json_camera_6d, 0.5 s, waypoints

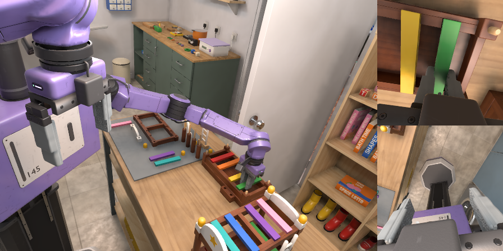R -174 20 399, -10 84 54, -43 45 -78, 94. L 234 238 1014, -10 84 54, 52 51 -69, 21. Base. Camera 793, 10 -84 -54
{"right": {"position": [-0.174, 0.020, 0.399], "rotation": [0.897, 0.308, -0.318, -0.432, 0.453, -0.780], "gripper": 0.094}, "left": {"position": [0.234, 0.238, 1.014], "rotation": [0.850, -0.212, 0.482, 0.517, 0.506, -0.690], "gripper": 0.021}, "base": [0.000, 0.000, 0.000]}

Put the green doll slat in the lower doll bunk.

{"right": {"position": [-0.174, 0.020, 0.399], "rotation": [0.897, 0.308, -0.318, -0.432, 0.453, -0.780], "gripper": 0.094}, "left": {"position": [0.235, 0.239, 1.015], "rotation": [0.850, -0.209, 0.483, 0.517, 0.506, -0.690], "gripper": 0.036}, "base": [0.000, 0.000, 0.000]}
